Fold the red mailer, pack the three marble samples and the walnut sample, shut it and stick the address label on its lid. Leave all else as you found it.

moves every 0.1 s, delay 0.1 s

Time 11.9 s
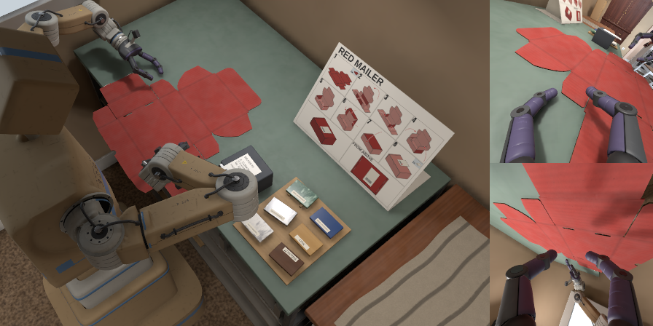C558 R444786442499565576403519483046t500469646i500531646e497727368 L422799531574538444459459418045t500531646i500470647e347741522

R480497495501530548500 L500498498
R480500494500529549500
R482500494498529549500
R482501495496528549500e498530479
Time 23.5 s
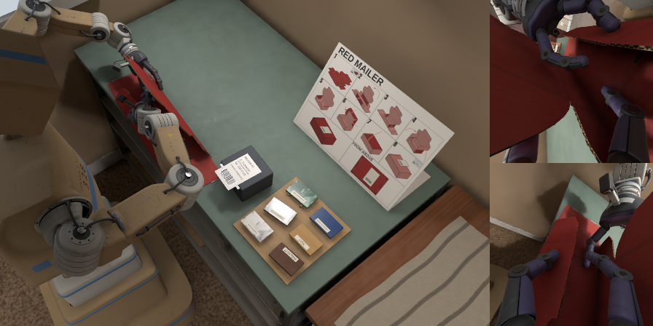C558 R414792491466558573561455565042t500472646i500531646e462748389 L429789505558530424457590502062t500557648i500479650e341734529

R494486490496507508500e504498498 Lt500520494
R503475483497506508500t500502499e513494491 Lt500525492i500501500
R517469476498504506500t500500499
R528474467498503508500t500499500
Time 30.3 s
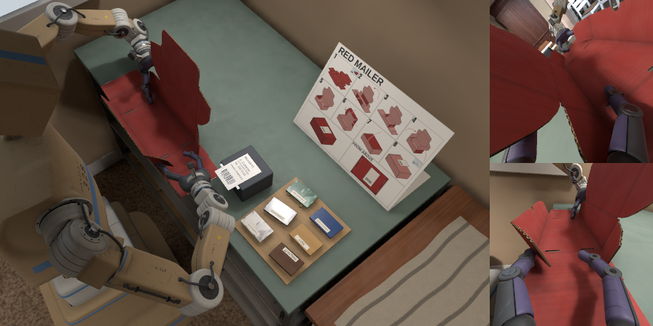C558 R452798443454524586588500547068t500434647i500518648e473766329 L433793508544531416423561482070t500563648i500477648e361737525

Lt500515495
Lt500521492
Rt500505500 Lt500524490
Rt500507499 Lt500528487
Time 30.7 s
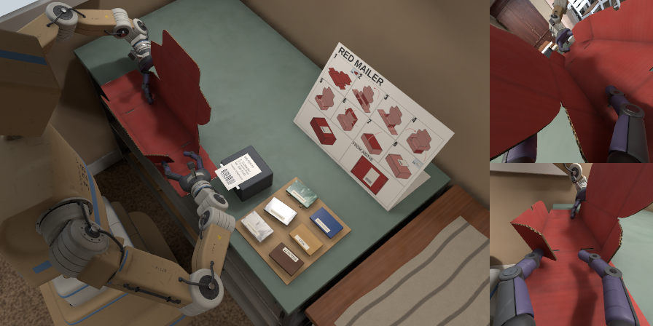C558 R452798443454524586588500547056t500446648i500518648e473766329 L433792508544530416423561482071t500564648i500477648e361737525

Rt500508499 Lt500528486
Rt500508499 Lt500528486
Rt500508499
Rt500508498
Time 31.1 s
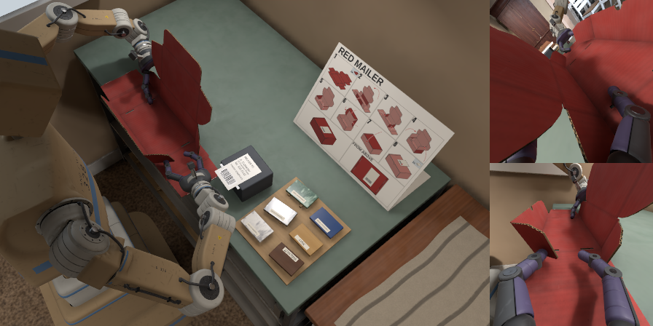C558 R452798443455524586588500547048t500454647i500518648e473766329 L433792507545530416423561481074t500567646i500477648e361737525

Rt500508498
Rt500507498
hold
hold
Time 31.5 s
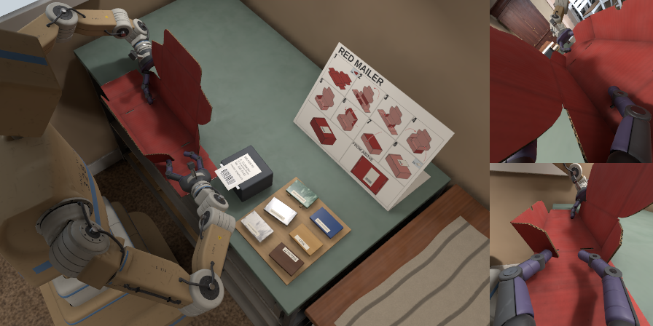C558 R452798443455524586588500547041t500461644i500518648e473766329 L433792507545530416423561481074t500567645i500477648e361737525

hold
R493499511
R487499521
R486499525
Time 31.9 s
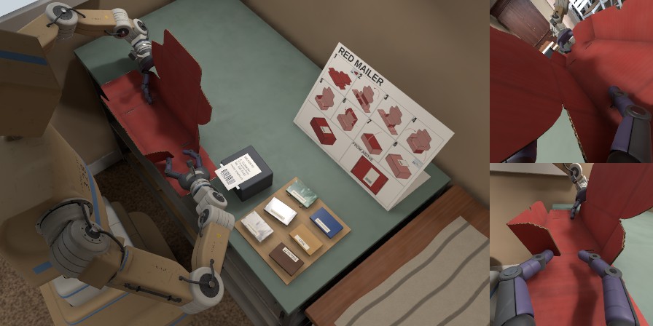C558 R450798448454524586588500547038t500464644i500518648e473767333 L433792507545530416423561481074t500567645i500477648e361737525

R487499525
R487499525
R488499523
R489498521
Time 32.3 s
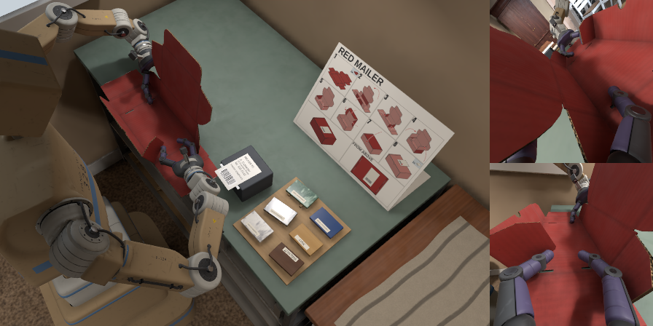C558 R445798457454524586588500547038t500464644i500518648e471769341 L433792507545530416423561481074t500567645i500477648e361737525

R490498517
R493499510
R498499501
R506499486e506496488
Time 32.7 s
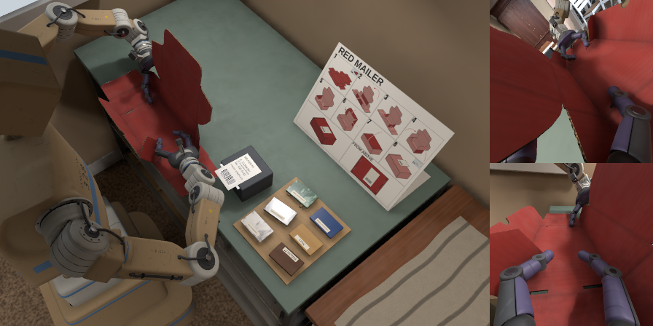C558 R442798463454524586588500547038t500464644i500518648e470770348 L433792507545530416423561481074t500567645i500477648e361737525

R513499472e509493475
R516496463
R516494462
R510496475
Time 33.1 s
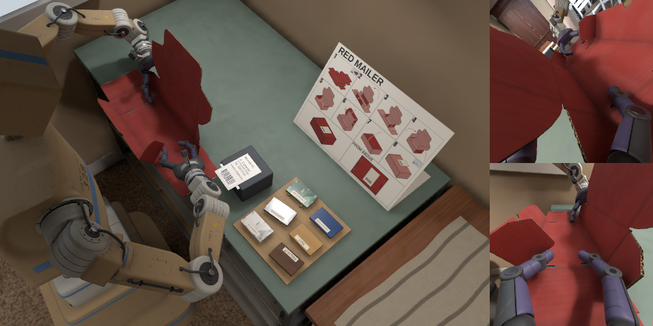C558 R448797451455524586589500546038t500464644i500518648e472768338 L433792507545530416423561481074t500567645i500477648e361737525

R502498492
hold
hold
hold
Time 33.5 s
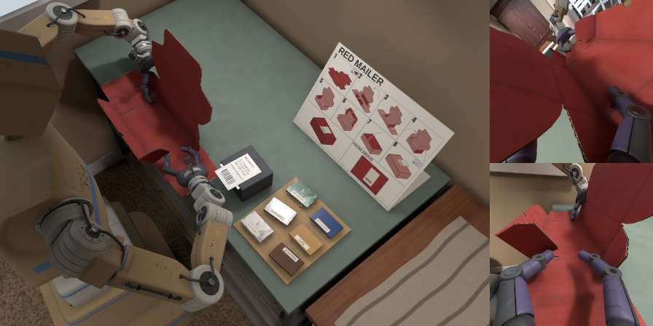C558 R450797447455524586588500547038t500464644i500518648e473766332 L433792507545530416423561481074t500567645i500477648e361737525

Rt500498502i500519498
Rt500486502i500529498
Rt500476502i500533500
Rt500467500i500542499
Rt500464494i500539494
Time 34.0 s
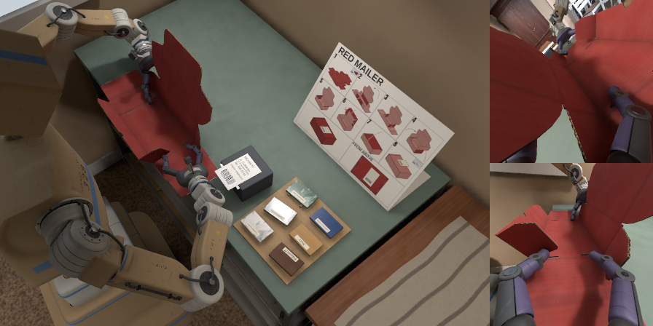C558 R450797447455524586588500547074t500452646i500542648e473766332 L433792507545530416423561481074t500567645i500477648e361737525

Rt500464485i500539487
Rt500472483i500537479
Rt500481486i500533478
Ri500526479
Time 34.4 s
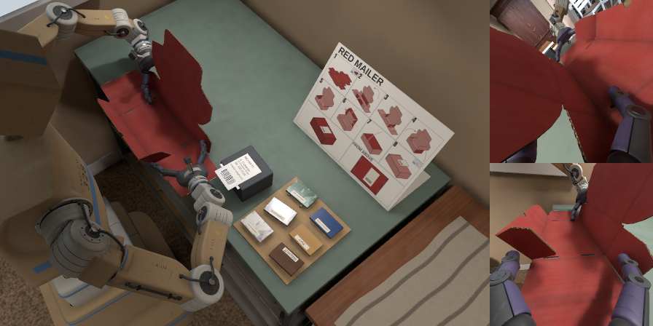C558 R450797447455524586588500547126t500408635i500587639e473766332 L433792507545530416423561481074t500567645i500477648e361737525

Ri500516484
Rt500499497
Rt500500499i500503496
R502494495496498498500i500501498 L494505498504500495500
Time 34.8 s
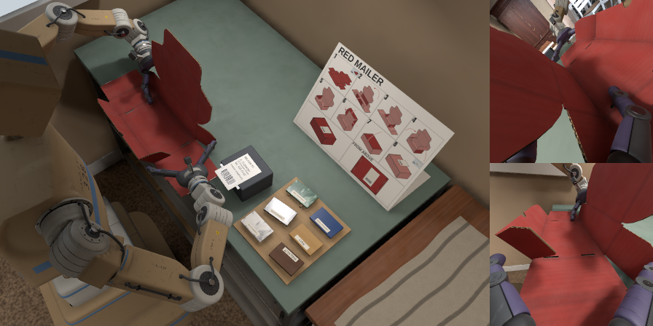C558 R450797447455524586588500547126t500399627i500611620e473766332 L433792507545530416423561481074t500567645i500477648e361737525

R506487486487496493500i500500499 L492501496510500488500
R510481481481495489500i500496503 L492500496511500487500
R513480483479496488500i500494505 L494504499507500492500
R514485491481497489500i500495504
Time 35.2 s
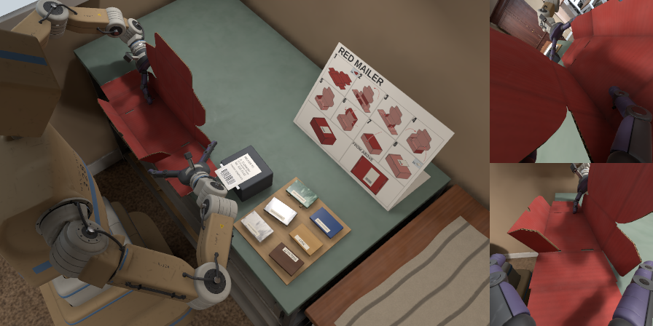C558 R453793442454541579586500550126t500399626i500607624e479757331 L432790506549532419431572487075t500569645i500477648e354735527

R513491502486497491500i500498501
R506500510491497494500
R497508515
R492511514499500500500 L497507501
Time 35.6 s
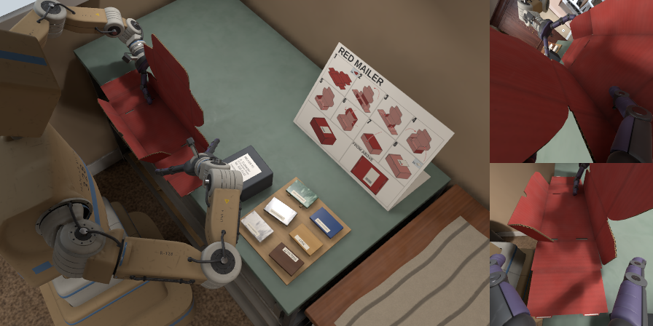C558 R458791442458563566584500554126t500399626i500599633e485747342 L432790506549532419432573488075t500569645i500477648e353735527

R492511511501501501500
R495507506
R497502502501500500500
hold
